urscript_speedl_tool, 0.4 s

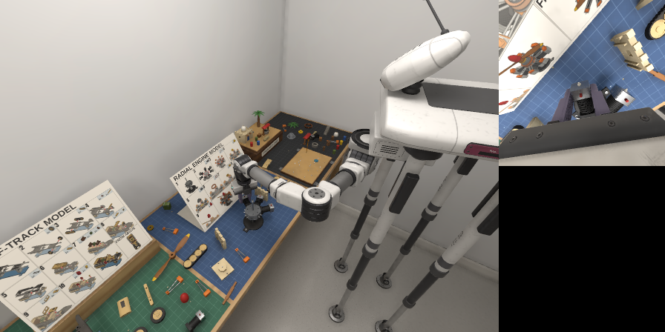R -51 886 796, 0 100 2, 93 0 37, 32. Base. Camera 965, -2 65 76, 100 3 0

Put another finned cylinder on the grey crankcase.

speedl(in_tool([-0.002, 0.001, 0.000, 0.00, 0.00, 0.00]), a=5)
rq_move(195)
set_base([0.000, 0.000, 0.002])
